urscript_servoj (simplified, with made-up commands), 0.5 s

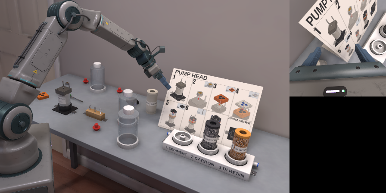R joints -43 40 -21 85 -29 28 63, 708 257 1020, 65 -13 -75, -18 -98 1, 92. Torso joints 519. Base. Camera 200 -775 1497, 33 84 -44, 94 -34 6
servoj([-0.7565, 0.6898, -0.3668, 1.4849, -0.5102, 0.4824, 1.1043])
rq_move(41)
set_torso([0.519])
set_base([0.000, 0.000, 0.0000])

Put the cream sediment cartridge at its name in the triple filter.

servoj([-0.9904, 0.8445, -0.4457, 1.4082, -0.5247, 0.6156, 1.4262])
